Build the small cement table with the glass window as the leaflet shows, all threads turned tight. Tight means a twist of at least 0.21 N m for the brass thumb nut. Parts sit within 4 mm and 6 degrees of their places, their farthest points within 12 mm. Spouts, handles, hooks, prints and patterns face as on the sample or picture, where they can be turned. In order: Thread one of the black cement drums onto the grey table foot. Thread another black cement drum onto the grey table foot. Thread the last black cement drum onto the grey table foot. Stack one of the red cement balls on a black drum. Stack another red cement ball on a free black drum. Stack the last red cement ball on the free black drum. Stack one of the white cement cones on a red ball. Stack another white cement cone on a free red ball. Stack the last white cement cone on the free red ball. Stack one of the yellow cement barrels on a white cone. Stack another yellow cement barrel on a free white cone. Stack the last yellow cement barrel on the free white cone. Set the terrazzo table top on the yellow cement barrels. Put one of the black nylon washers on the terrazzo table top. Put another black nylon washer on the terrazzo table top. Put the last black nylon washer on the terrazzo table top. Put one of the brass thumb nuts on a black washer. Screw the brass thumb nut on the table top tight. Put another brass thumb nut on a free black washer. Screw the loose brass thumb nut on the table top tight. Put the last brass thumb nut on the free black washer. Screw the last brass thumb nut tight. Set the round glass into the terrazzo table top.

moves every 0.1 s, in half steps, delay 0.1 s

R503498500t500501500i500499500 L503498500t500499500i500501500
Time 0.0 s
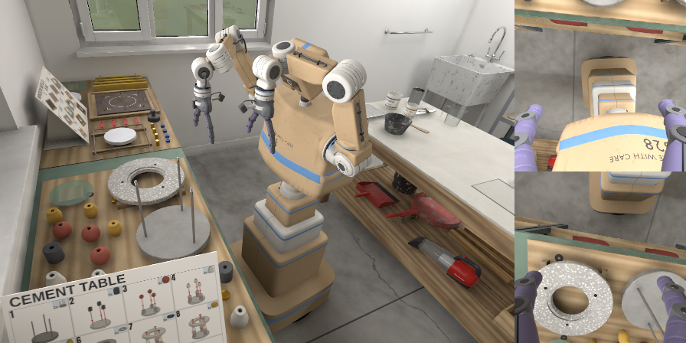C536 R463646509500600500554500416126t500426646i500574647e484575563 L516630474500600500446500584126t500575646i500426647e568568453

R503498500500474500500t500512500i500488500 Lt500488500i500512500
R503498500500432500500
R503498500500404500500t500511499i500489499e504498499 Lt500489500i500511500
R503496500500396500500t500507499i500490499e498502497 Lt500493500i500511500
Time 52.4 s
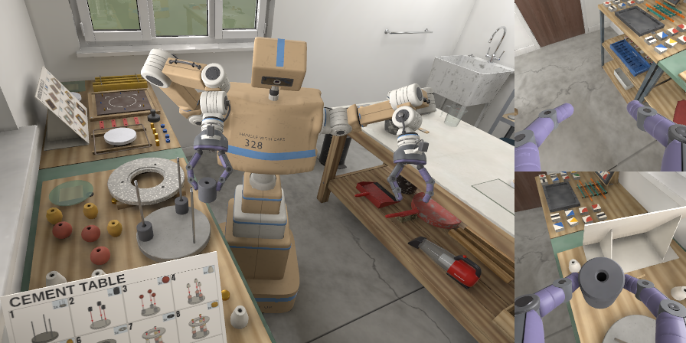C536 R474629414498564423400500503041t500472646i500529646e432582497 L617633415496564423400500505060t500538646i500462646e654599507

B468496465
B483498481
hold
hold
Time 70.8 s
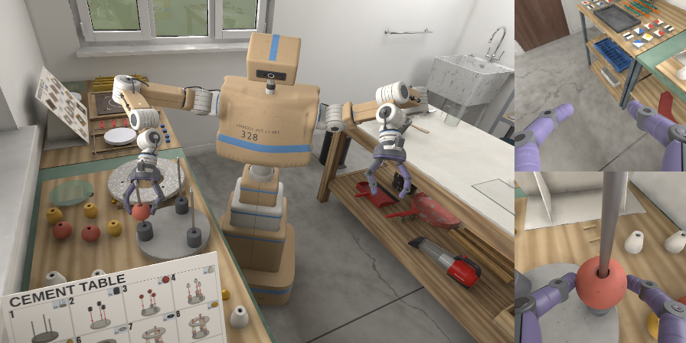C536 R426679427503564423400500496049t500468645i500533646e391619523 L607633417491564424401500511060t500538646i500462646e650599507

R501536502
R502520503
R501506504
hold
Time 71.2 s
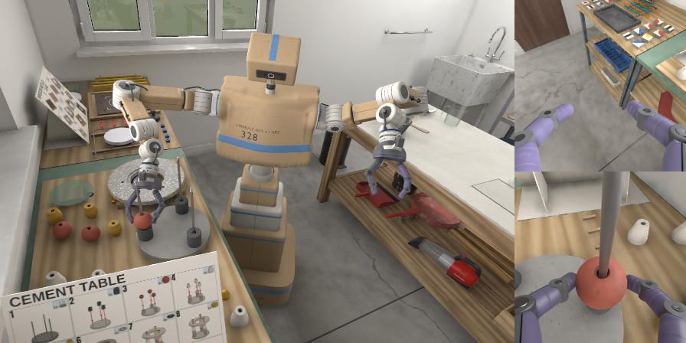C536 R426685427503564423400500496049t500468645i500533646e391622523 L607633417491564424401500511060t500538646i500462646e650599507

hold
R501498502
Rt500517496i500474493
Rt500506499i500491499
Rt500499500i500501500
Rt500497500i500503500
Rt500495500i500504500
Rt500490500i500508500
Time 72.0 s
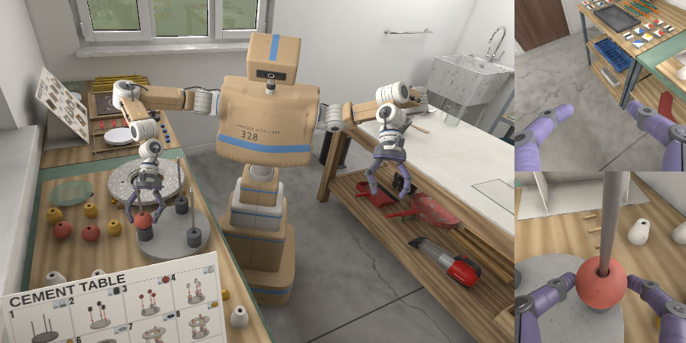C536 R426685427503564423400500496056t500464645i500537646e391622523 L607633417491564424401500511060t500538646i500462646e650599507

Rt500492500i500507500
Ri500504500
Rt500499500
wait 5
R498498501
hold
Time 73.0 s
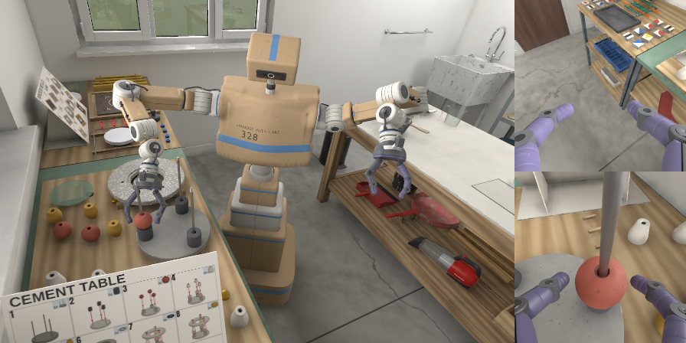C536 R426685427503564423400500496069t500457646i500542646e391622523 L607633417491564424401500511060t500538646i500462646e650599507

hold
hold
R500486507500502500500t500498500i500502500
R500470513500504500500
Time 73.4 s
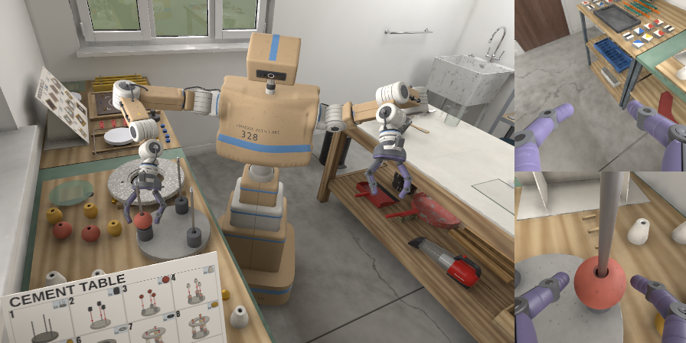C536 R426684427503564423400500496070t500456646i500543646e390621523 L607633417491564424401500511060t500538646i500462646e650599507

R496448525500508500500
R489432538500512500500
R472434543501522502500
R455448541503532500500
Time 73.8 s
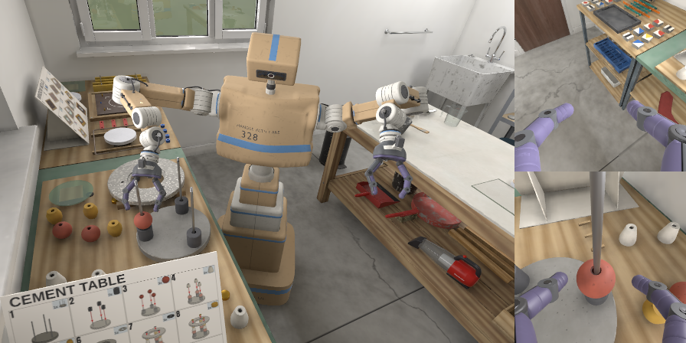C536 R421671435493564423400500509073t500455646i500544646e390617528 L607633417491564424401500511060t500538646i500462646e650599507

R443470530503538500500
R436494515503540500500
R431510504501540502500
R430520497500540500500
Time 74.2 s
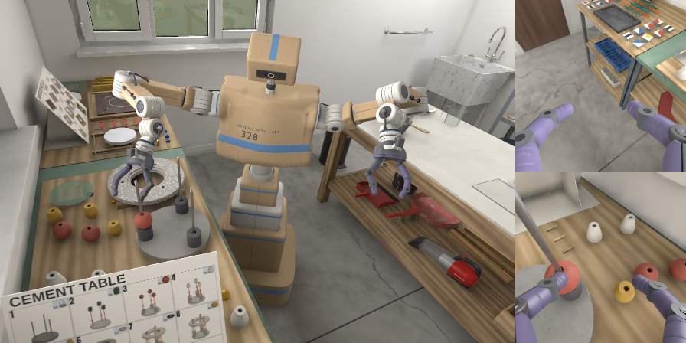C536 R409670437475565428405500532073t500455646i500544646e391614527 L607633417491564424401500511060t500538646i500462646e650599507

R430526492500540500500
R429532488501540502500
R435538483500538503500
R442540483498538501500e531500445
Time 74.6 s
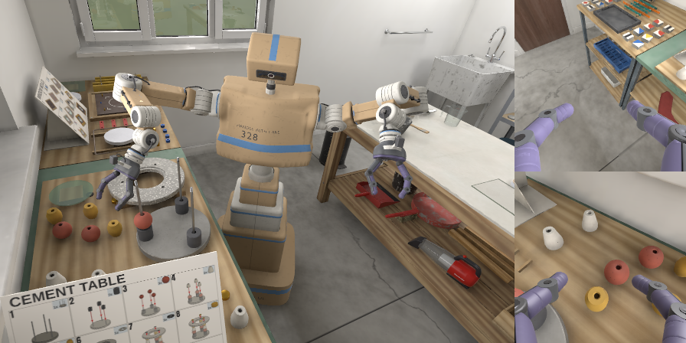C536 R394678435456565438418500558073t500455646i500544646e394615519 L607633417491564424401500511060t500538646i500462646e650599507

R450546483498538501500e536506438
R458548484498534501500
R473542490498524501500
R486530495498514501500
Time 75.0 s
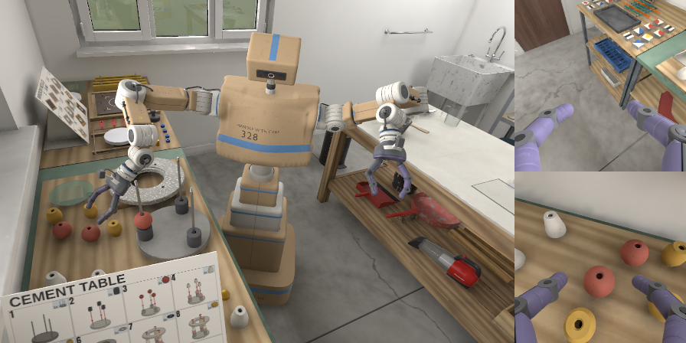C536 R384688431443565450434500575073t500455646i500544646e400617508 L607633417491564424401500511060t500538646i500462646e650599507

R496514498
hold
hold
hold
R500508500e499516496
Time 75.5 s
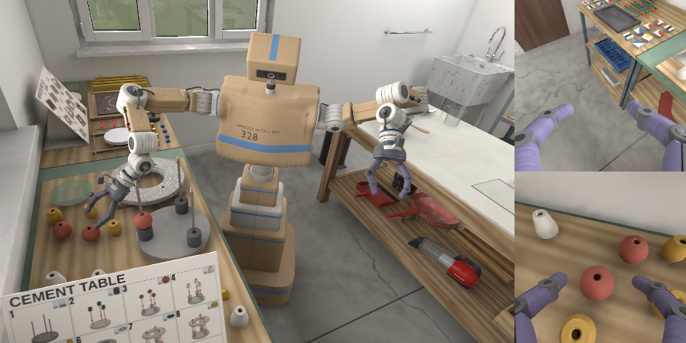C536 R384690431441564451436500577073t500455646i500544646e402618506 L607633417491564424401500511060t500538646i500462646e650599507

R498518497e498526491
R494530492e499534488
R491538492500500500500e502532489
R491544492
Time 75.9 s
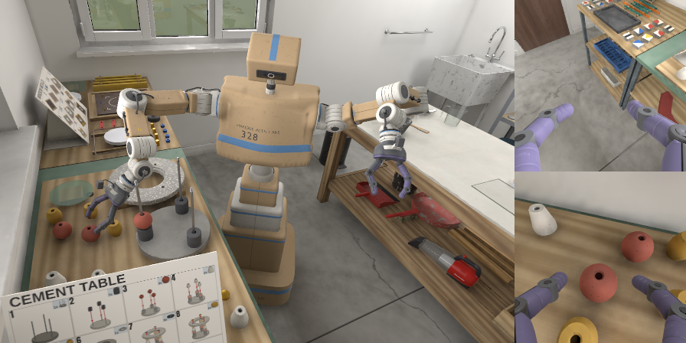C536 R383696429441564451436500577073t500455646i500544646e401624505 L607633417491564424401500511060t500538646i500462646e650599507

R491538492
R494530495
R493522498
R497510500
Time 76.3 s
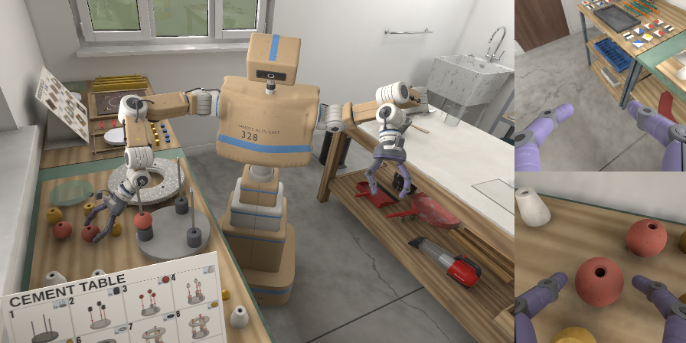C536 R381704427441564451436500577073t500455646i500544646e402628503 L607633417491564424401500511060t500538646i500462646e650599507

hold
hold
hold
Rt500506500i500495500
hold
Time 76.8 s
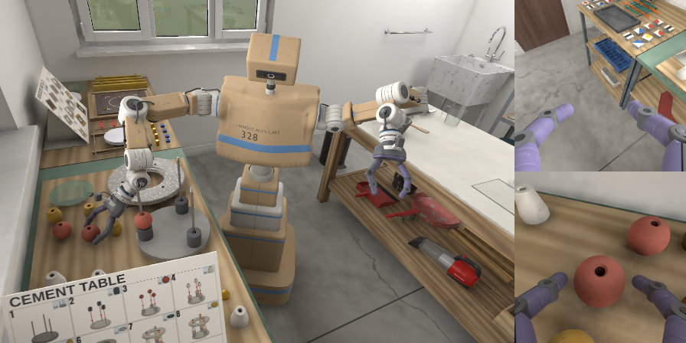C536 R381704427441564451436500577071t500456646i500544646e402629504 L607633417491564424401500511060t500538646i500462646e650599507

Ri500495500
Rt500505500i500495500
Rt500505500i500495500
Ri500495500
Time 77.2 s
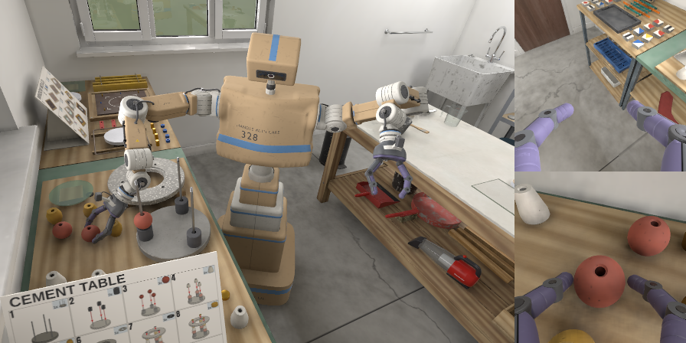C536 R381704427441564451436500577058t500463646i500537646e402629504 L607633417491564424401500511060t500538646i500462646e650599507

Rt500504500i500495500
Rt500499500i500495500
Rt500501500i500499500
Rt500509499i500487498
Rt500519496i500476493
Rt500523494i500468489
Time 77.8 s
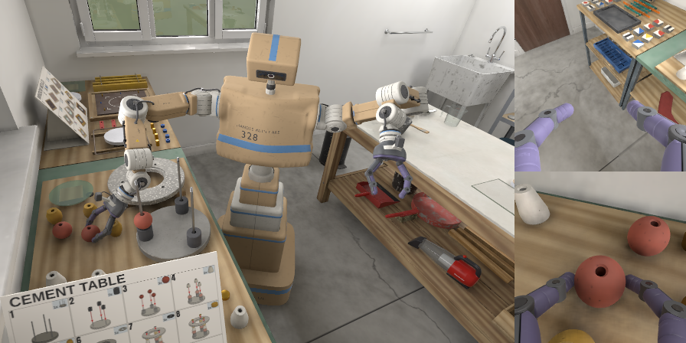C536 R381704427441564451436500577051t500466646i500533646e402629504 L607633417491564424401500511060t500538646i500462646e650599507

hold
Rt500523493i500467489
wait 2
R501484502500498500500
R503466498500496500500
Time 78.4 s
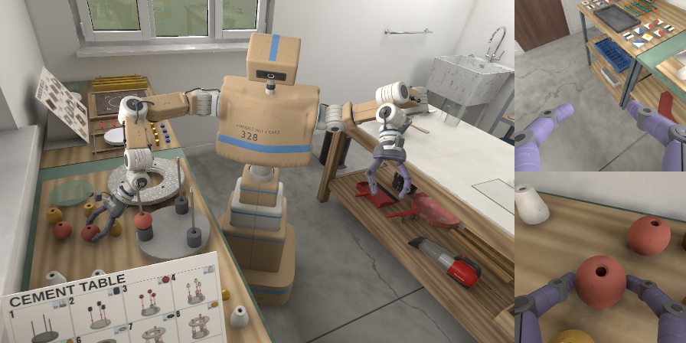C536 R381704427441564451436500576049t500467645i500533646e401628504 L607633417491564424401500511060t500538646i500462646e650599507

R506442491500492500500
R508420484500486500500
R514406479500482500500
R523394473500480500500
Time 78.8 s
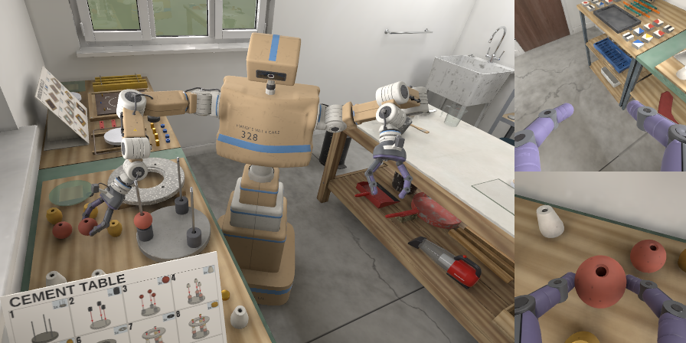C536 R383689423446564445429500570049t500467645i500533646e400621508 L607633417491564424401500511060t500538646i500462646e650599507

R531396475500480500500
R539396476498480501500
R546402478500478500500
R554402479500478500500
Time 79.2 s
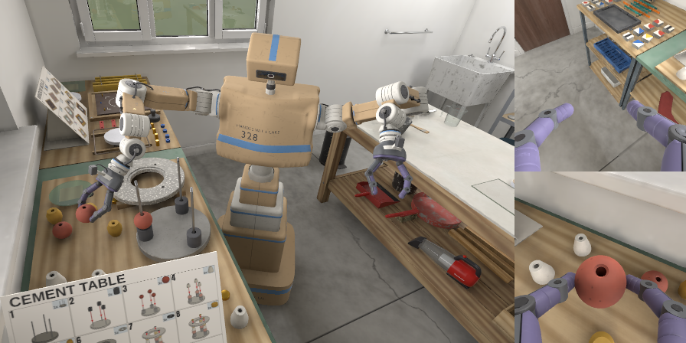C536 R392665417457565437418500557049t500467645i500533646e401612510 L607633417491564424401500511060t500538646i500462646e650599507

R562408483500478500500
R569412486500478500500e528454497
R574418490500478500500
R580424493500478500500
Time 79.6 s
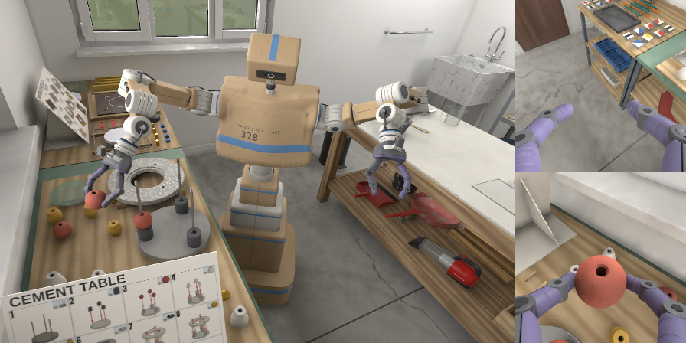C536 R407648414467565431410500543049t500467645i500533646e406603510 L607633417491564424401500511060t500538646i500462646e650599507

R586430498500476500500
R590436500500476500500
R592444504500478500500
R598450507500478500500
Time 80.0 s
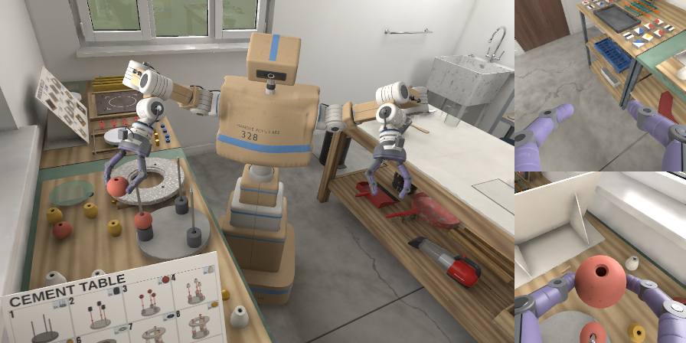C536 R425637413478565427404499528049t500467645i500533646e412596509 L607633417491564424401500511060t500538646i500462646e650599507

R600460513499478498500
R602468516499478498500
R593476518500482500500
R586482518500484500500e538474497
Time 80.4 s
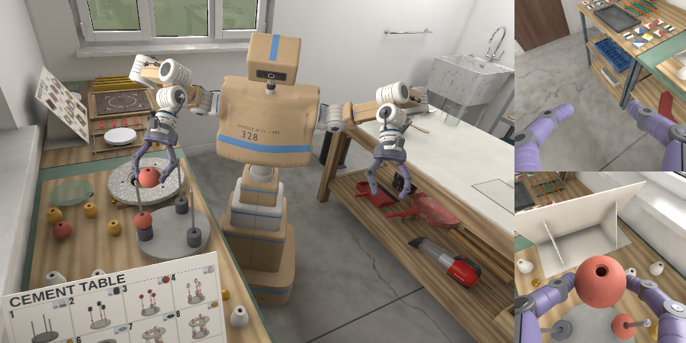C536 R446630416489564424401500514049t500467645i500533646e418591508 L607633417491564424401500511060t500538646i500462646e650599507

R564490515e532472503
R537494510500496500500e521482502
R518496507e510494497
Re503502498
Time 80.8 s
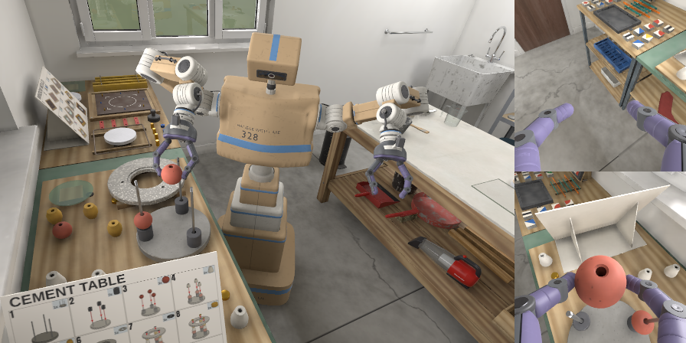C536 R456629418492564424400499509049t500467645i500533646e423587508 L608633417491564424401500511060t500538646i500462646e650599507

hold
hold
R497496502499500498500
hold
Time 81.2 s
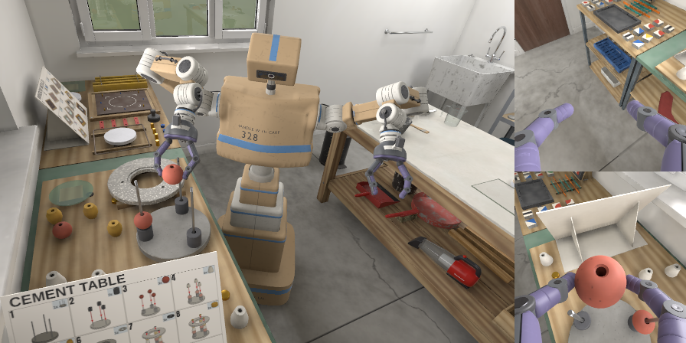C536 R456629417493564424400500509049t500467645i500533646e423587508 L608633417491564424401500511060t500538646i500462646e650599507

R505498506
R517498512
R533500521
R549504529e531480502
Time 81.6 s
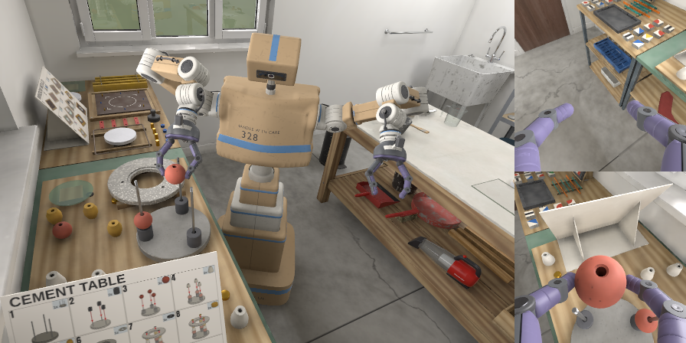C536 R461630420493564424400500509049t500467645i500533646e425587508 L607633417491564424401500511060t500538646i500462646e650599507

R547512527e532478503
R532522519e522492496
R513530510e506506488
R504530505e500510487
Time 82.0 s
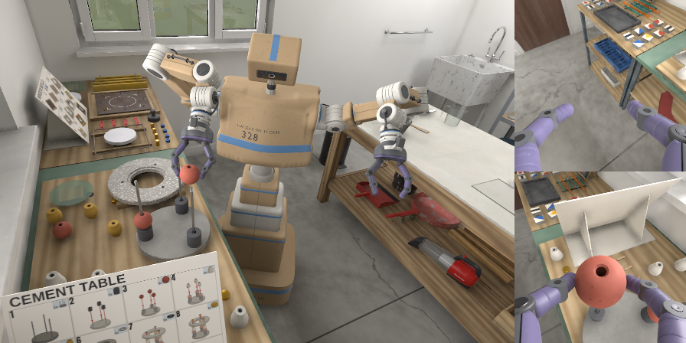C536 R467634423493564424400500509049t500467645i500533646e429584508 L608633417491564424401500511060t500538646i500462646e650599507

R498526504
R498522504
R498524504
R500526503
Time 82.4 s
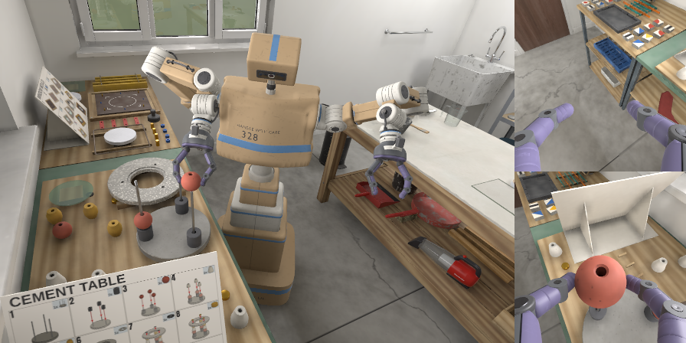C536 R467640423493564424400500509049t500467645i500533646e428586506 L608633417491564424401500511060t500538646i500462646e650599507

R500540503
R500556503
R498572504
R498576501
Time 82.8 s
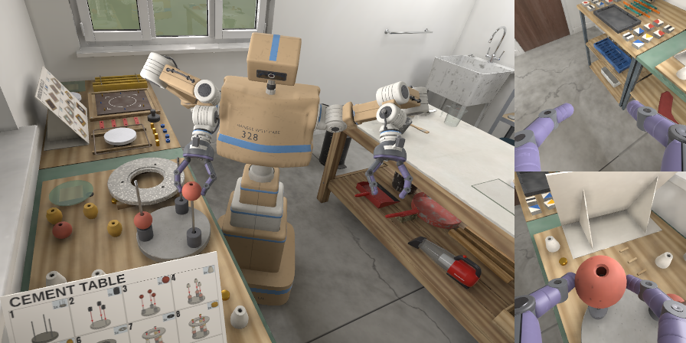C536 R467652423493564424400500509049t500467645i500533646e428591502 L608633417491564424401500511060t500538646i500462646e650599507

R500578503
R500576503
R500578503
R500576503
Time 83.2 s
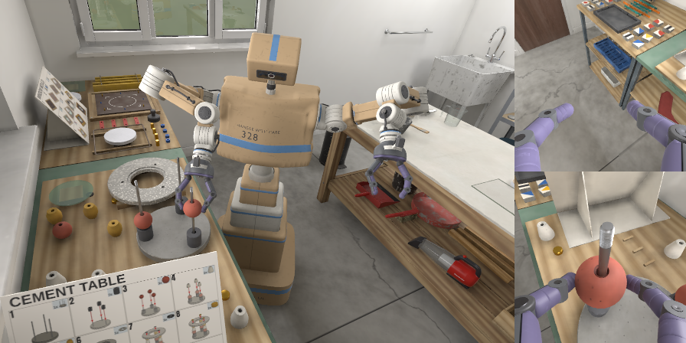C536 R467669423493564424400500509049t500467645i500533646e428599495 L608633417491564424401500511060t500538646i500462646e650599507

R500570503
R500562503
R500546503
R500530503
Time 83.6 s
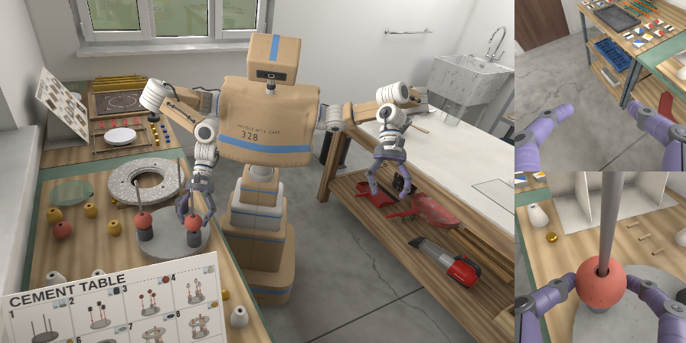C536 R467683423493564424400500509049t500467645i500533646e429607491 L608633417491564424401500511060t500538646i500462646e650599507

R500516503
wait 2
Rt500517496i500474493
Rt500506499i500491499
Rt500499500i500501500
Rt500497500i500503500
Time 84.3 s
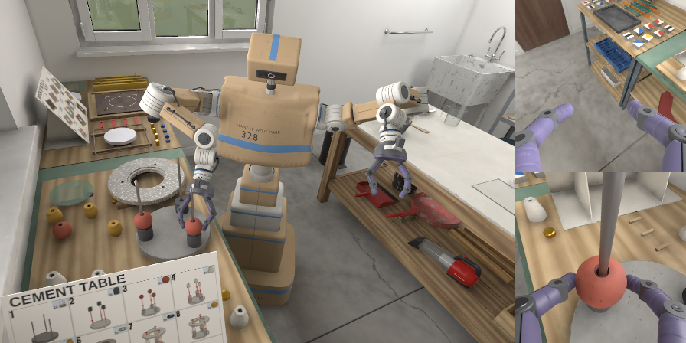C536 R467685423493564424400500509050t500467645i500534646e429609490 L608633417491564424401500511060t500538646i500462646e650599507

Rt500495500i500504500
Rt500491500i500508500
Ri500507500
Ri500504500
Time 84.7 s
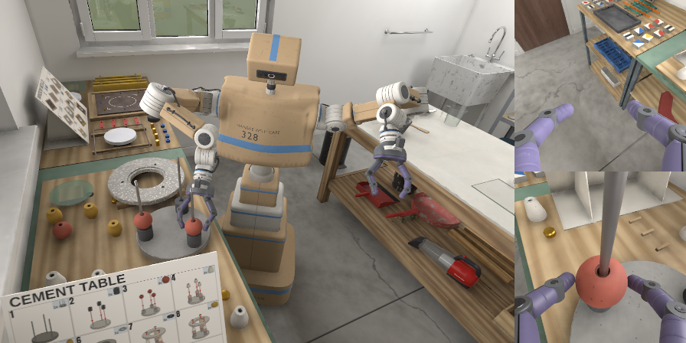C536 R467685423493564424400500509064t500460645i500540646e429609490 L608633417491564424401500511060t500538646i500462646e650599507

hold
hold
Rt500500501
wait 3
R497498502
hold
hold
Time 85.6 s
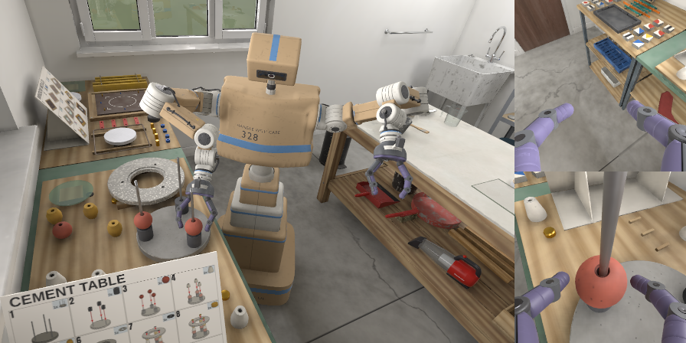C536 R467685423493564424400500509069t500457646i500542646e429609490 L608633417491564424401500511060t500538646i500462646e650599507

hold
R498486507t500498500i500502500
R498468514
R497442520
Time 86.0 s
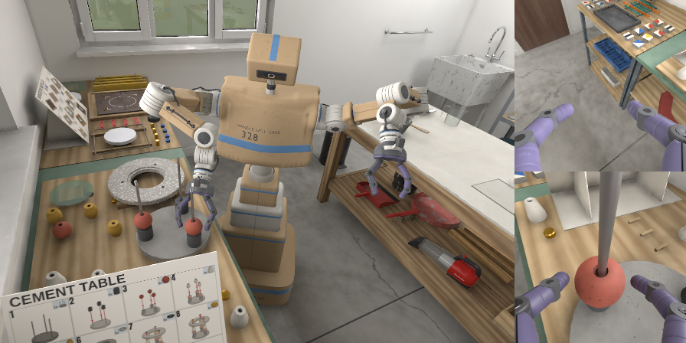C536 R467682424493564424400500509071t500456646i500543646e428607491 L608633417491564424401500511060t500538646i500462646e650599507

R495420526500502500500
R488402531
R479396533503504500500
R467394529503506500500e481434564
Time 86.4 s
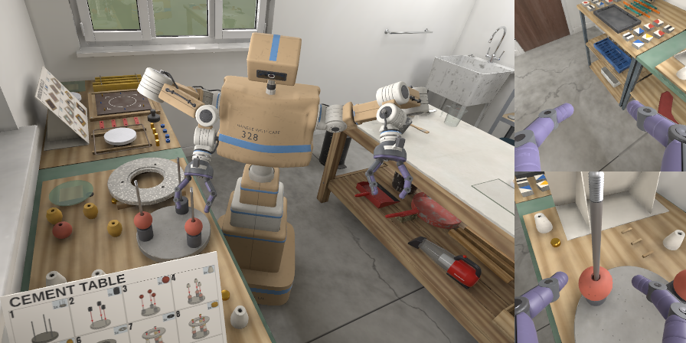C536 R464661430492565424401500511072t500455646i500544646e425596499 L608633417491564424401500511060t500538646i500462646e650599507

R457396527503506500500e478436574
R444402522503506500500e465456571
R431410514502508499500e458480561
R416424505502510499500e455496551
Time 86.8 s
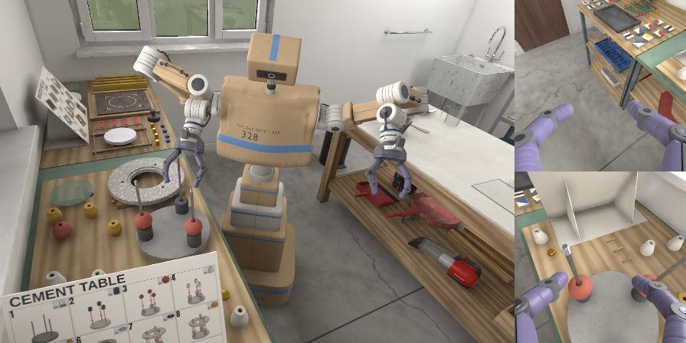C536 R451642434488566426401500516072t500455646i500544646e418586515 L608633417491564424401500511060t500538646i500462646e650599507

R403442497503512500500e458506541
R396460490502512499500e460514530
R391476484500514500500
R391492481498516501500
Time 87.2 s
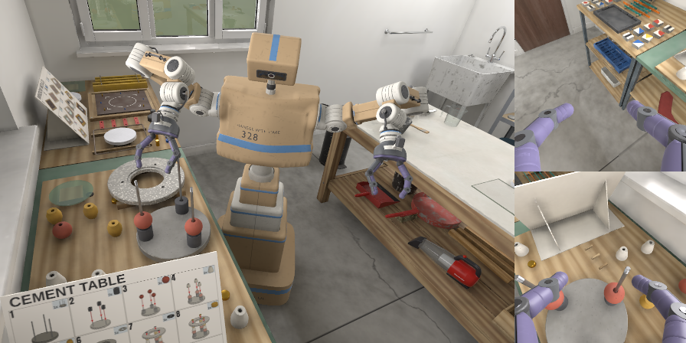C536 R432635432483567428403501523072t500455646i500544646e409589522 L607633417491564424401500511060t500538646i500462646e650599507

R392508478498518501500
R394520479498520501500
R397530479498522501500
R400538480497522502500
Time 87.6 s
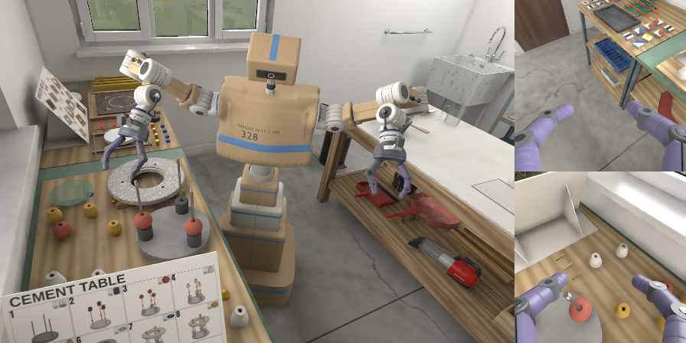C536 R409639427473567431407501537072t500455646i500544646e403595522 L607633417491564424401500511060t500538646i500462646e650599507

R402546483497522502500
R406554488497524502500
R408560491497526502500
R416566495498526501500
